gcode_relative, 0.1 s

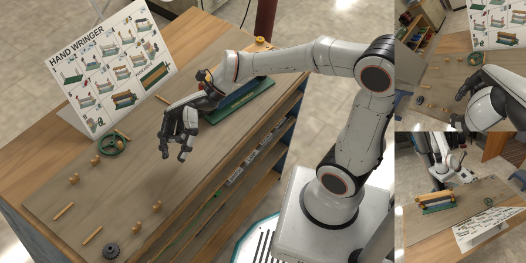R 509 72 150, -9 82 -57, 87 -21 -44, 17, tips 22 39 177, 28 93 178, 3 62 105, -14 58 94, -31 55 85. Camera 212 754 1172, 20 -59 -78, -94 -33 1

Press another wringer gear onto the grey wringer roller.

G91 G1 X7.9 Y18.8 Z-5.0 A-0.4 B-2.2 C3.5 S17.1
